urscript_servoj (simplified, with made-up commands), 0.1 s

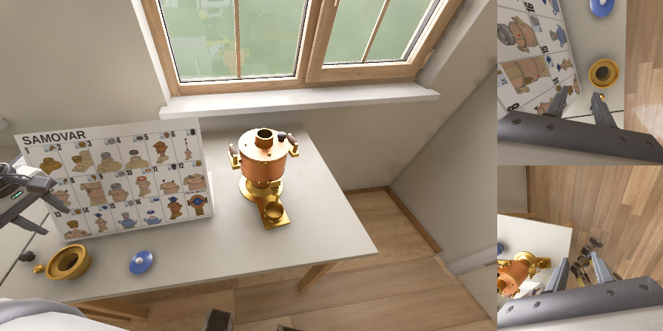R joints 0 125 17 119 -52 87 80, 319 -320 364, 0 0 -100, -73 -68 0, 42. L joints 89 113 -102 117 -95 78 -90, 234 500 132, 0 -1 -100, -100 7 0, 44. Torso joints 400. Base. Head 11 46. Camera 119 15 524, 68 13 -72, 19 -98 0
right: servoj([0.0003, 2.1746, 0.2969, 2.0720, -0.9029, 1.5099, 1.3979])
right: rq_move(158)
left: servoj([1.5580, 1.9747, -1.7847, 2.0431, -1.6622, 1.3642, -1.5637])
left: rq_move(154)
set_torso([0.400])
set_base([0.000, 0.000, 0.0000])
set_head([0.1899, 0.8056])

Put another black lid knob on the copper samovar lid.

right: servoj([0.0006, 2.1753, 0.2977, 2.0713, -0.9022, 1.5108, 1.3977])
left: servoj([1.5644, 2.0495, -1.8505, 1.9114, -1.6662, 1.2978, -1.5835])
set_base([0.000, 0.000, 0.0003])
